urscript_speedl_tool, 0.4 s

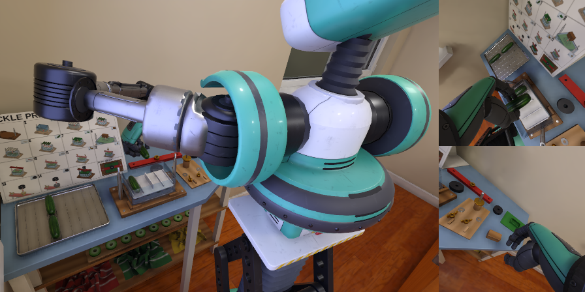R 175 564 912, 0 100 0, -58 0 81, 18, tips 15 30 125, 24 63 125, 6 63 126, -10 40 66, -21 39 60. L -205 507 741, 33 91 24, 75 -41 52, 22, tips 15 -27 124, 24 -65 126, 7 -65 125, -10 -43 56, -22 -42 51. Base. Camera 718, 8 52 85, 99 -15 0

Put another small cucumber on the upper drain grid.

speedl(in_tool([0.000, 0.000, 0.000, 0.00, 0.00, 0.00]), a=5) # right
rq_move(208) # right
set_thumb([0.000, 0.000, 0.000]) # right
set_index([0.000, 0.000, 0.000]) # right
set_middle([0.000, 0.000, 0.000]) # right
set_ring([0.000, 0.000, 0.000]) # right
set_little([0.000, 0.000, 0.000]) # right
speedl(in_tool([-0.035, 0.074, 0.172, -0.23, 0.01, 0.03]), a=5) # left
rq_move(235) # left
set_thumb([0.000, 0.000, 0.000]) # left
set_index([0.000, 0.000, 0.000]) # left
set_middle([0.000, 0.000, 0.000]) # left
set_ring([0.000, 0.000, 0.000]) # left
set_little([0.000, 0.000, 0.000]) # left
set_base([0.000, 0.000, 0.000])
